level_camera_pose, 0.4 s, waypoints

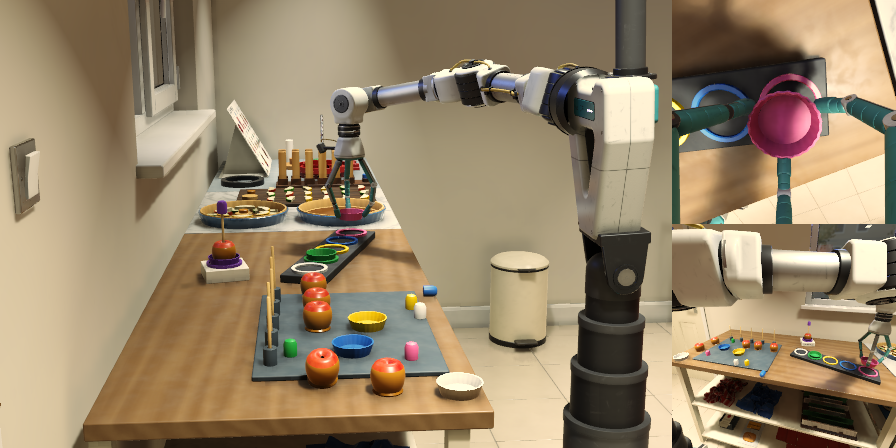R 31 496 2351, 1 100 -1, 81 0 59, 66, tips 0 -38 199, 35 20 199, -34 20 199. Base. Camera 1379, 0 22 98, 100 1 0
R508624838501600499581500559066t500500500i500500500m500500500 B500500500

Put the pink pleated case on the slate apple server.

R508626840500600500581500559051t500505500i493496499m506496499
